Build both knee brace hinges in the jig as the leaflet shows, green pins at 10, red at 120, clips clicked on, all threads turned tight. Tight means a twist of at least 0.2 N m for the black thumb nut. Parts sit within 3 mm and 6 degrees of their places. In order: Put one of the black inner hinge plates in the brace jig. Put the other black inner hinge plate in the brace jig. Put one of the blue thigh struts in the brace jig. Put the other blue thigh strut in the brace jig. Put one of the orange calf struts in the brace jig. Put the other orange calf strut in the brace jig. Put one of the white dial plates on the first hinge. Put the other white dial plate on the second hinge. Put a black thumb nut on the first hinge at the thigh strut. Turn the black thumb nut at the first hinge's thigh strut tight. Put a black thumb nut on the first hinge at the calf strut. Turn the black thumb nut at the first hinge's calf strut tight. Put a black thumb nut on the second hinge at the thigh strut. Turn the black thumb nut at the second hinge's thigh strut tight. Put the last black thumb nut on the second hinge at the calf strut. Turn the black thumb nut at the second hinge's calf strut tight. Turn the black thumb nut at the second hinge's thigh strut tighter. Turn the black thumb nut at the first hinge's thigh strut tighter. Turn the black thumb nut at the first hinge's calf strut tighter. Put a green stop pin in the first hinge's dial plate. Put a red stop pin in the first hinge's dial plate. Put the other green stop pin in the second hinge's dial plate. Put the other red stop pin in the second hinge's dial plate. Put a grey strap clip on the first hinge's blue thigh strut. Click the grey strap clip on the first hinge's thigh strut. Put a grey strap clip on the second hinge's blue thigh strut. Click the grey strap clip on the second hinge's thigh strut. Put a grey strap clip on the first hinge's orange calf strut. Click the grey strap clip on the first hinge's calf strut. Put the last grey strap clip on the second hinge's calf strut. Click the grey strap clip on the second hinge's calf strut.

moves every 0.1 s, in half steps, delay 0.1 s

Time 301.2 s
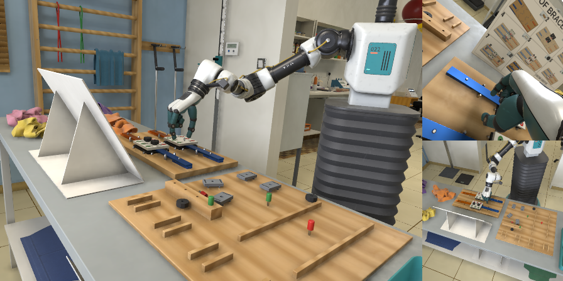C514 R486556487499600500420499440024t515520624i515574625m506543574r490540566l478540559e548525569

R601496441500502500500
R599498441502502500500
R601498441
R601496439500502500500
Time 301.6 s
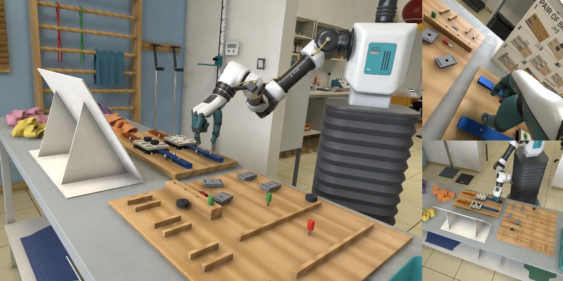C514 R503556476499600500419499441024t515520624i515574625m506543574r490540566l478540559e558536559

R601496441500504500500
R601496441
R597498444
R599498441500502500500
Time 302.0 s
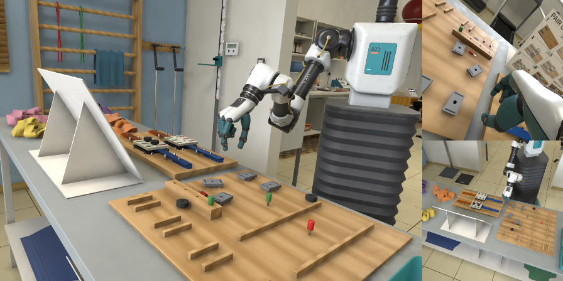C514 R522556464499600500418499443024t515520624i515574625m506543574r490540566l478540559e577546541

R594498446
R577496455500502500500
R552496470
R526496487
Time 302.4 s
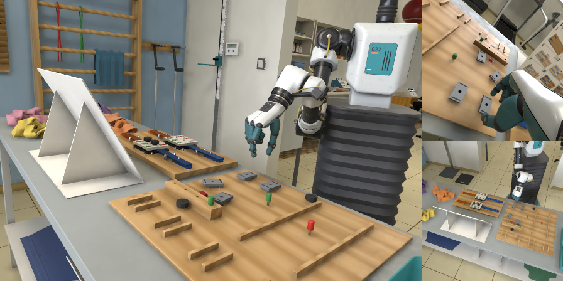C514 R540556454499600500417499444024t515520624i515574625m506543574r490540566l478540559e597547527

hold
hold
hold
hold
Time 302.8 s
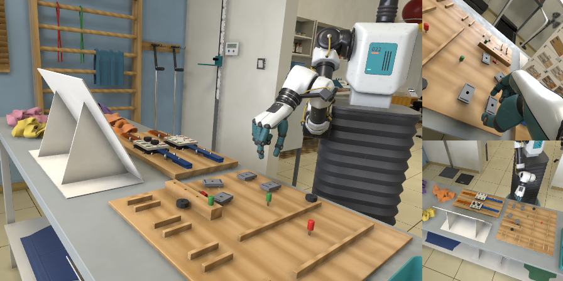C514 R543556452499600500417499444024t515520624i515574625m506543574r490540566l478540559e600547525

hold
R502498500
hold
R500498500
hold
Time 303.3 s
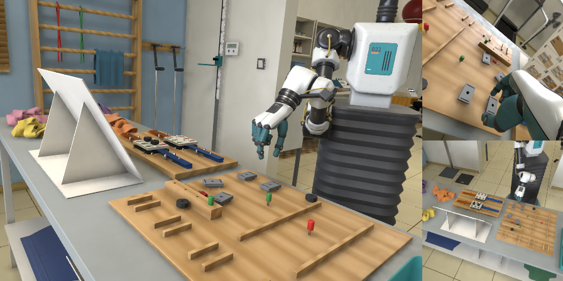C514 R543556452499600500417500444024t515520624i515574625m506543574r490540566l478540559e600547525

hold
hold
B502503498
B506512494
B512524488
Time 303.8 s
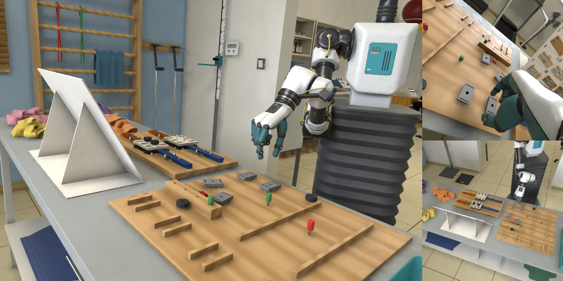C514 R543556452500600500417499444024t515520624i515574625m506543574r490540566l478540559e600547524

B519536483
B524546479
B528553475
B530556473
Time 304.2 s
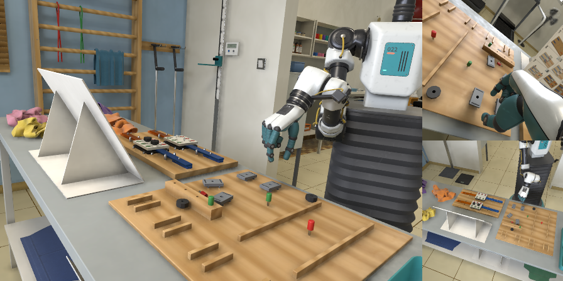C514 R550556444499600500414499448024t515520624i515574625m506543574r490540566l478540559e610547515

B531558472
B530556474
B527551476
B523544479
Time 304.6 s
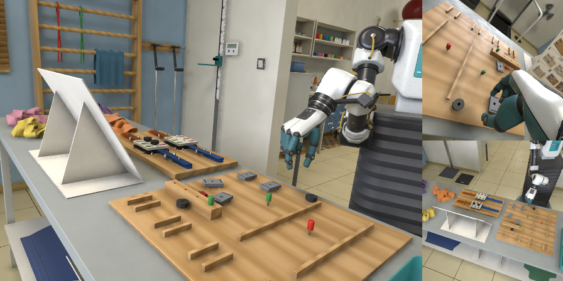C514 R559556432499600500411499455024t515520624i515574625m506543574r490540566l478540559e623547499

B518535483
B512523489
hold
hold
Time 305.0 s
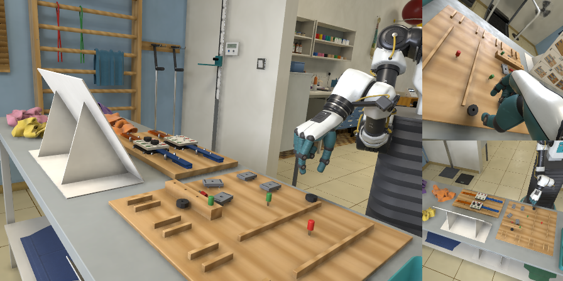C514 R564556425499600500409499459024t515520624i515574625m506543574r490540566l478540559e632547489

hold
hold
hold
hold
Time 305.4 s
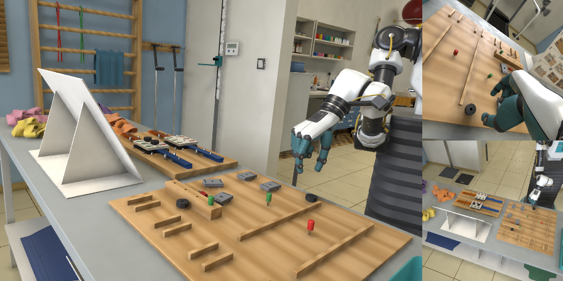C514 R563556427500600500409500459024t515520624i515574625m506543574r490540566l478540559e632547489

hold
hold
hold
hold
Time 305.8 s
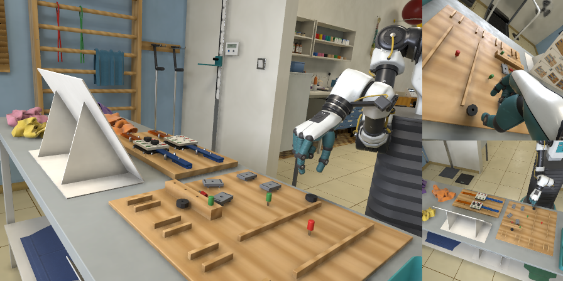C514 R564556426499600500409499459024t515520624i515574625m506543574r490540566l478540559e632547488

hold
R511518496
R517540493
R519554492
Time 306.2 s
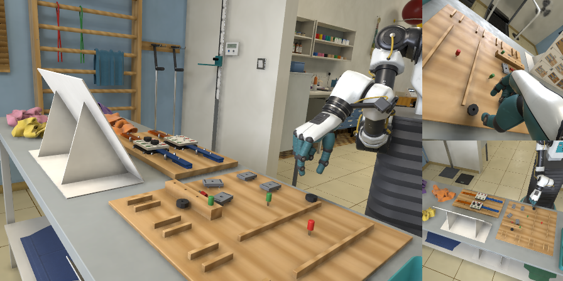C514 R565560425500600500409500459024t515520624i515574625m506543574r490540566l478540559e634548489

R513550496500500500500
R508544499
R504536499
R502526500
